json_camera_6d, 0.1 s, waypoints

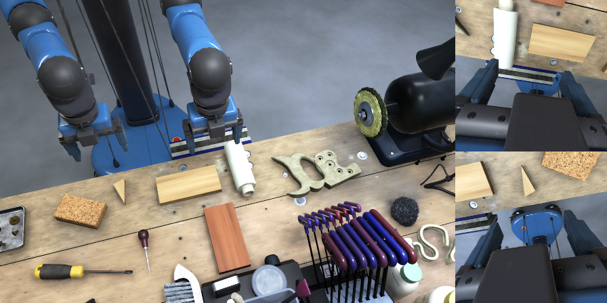R -284 -6 800, 0 54 84, -97 22 -14, 94. L -31 -23 811, 0 54 84, -97 22 -14, 94. Camera 837, 0 -54 -84
{"right": {"position": [-0.284, -0.006, 0.800], "rotation": [0.257, 0.814, -0.521, -0.966, 0.216, -0.140], "gripper": 0.094}, "left": {"position": [-0.031, -0.023, 0.811], "rotation": [0.258, 0.813, -0.522, -0.966, 0.216, -0.140], "gripper": 0.094}}

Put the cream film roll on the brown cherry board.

{"right": {"position": [-0.284, 0.009, 0.824], "rotation": [0.257, 0.813, -0.522, -0.966, 0.216, -0.140], "gripper": 0.094}, "left": {"position": [-0.032, -0.008, 0.835], "rotation": [0.258, 0.813, -0.522, -0.966, 0.216, -0.140], "gripper": 0.094}}
